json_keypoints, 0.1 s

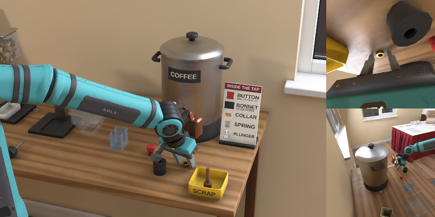R 374 -456 817, 39 -22 -89, 50 87 0, 37. Base. Camera -1035 -530 1731, 89 9 -46, 9 -100 -2
{"arm": {"points": [327.4, -428.7, 924.2, 360.1, -480.4, 817.1, 388.7, -430.9, 817.2]}, "base": [0.0, 0.0, 0.000]}

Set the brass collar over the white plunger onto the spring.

{"arm": {"points": [327.7, -428.4, 924.1, 365.6, -471.0, 817.0, 383.7, -439.7, 817.0]}, "base": [0.0, 0.1, 0.000]}
